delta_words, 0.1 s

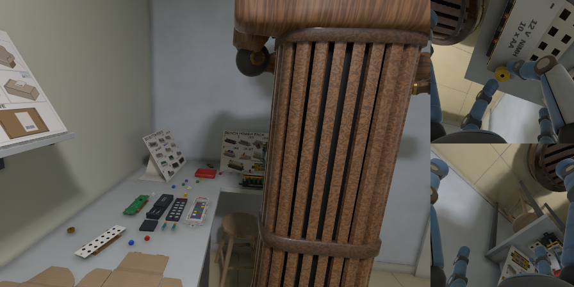R 751 266 1224, 0 100 0, -100 0 9, 195, tips 0 -110 179, 109 0 179, 0 109 179, -109 0 179. L 355 441 1295, 0 100 0, -90 0 44, 27, tips 0 23 179, 122 0 174, 0 -23 178, -123 0 174. Base. Camera 553, 1 23 97, 100 -4 0

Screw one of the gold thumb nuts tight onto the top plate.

Rr500500500 L right 1 up 12 ccw 6 open 2t500501500i520500487m500498500r483500488 B500500500
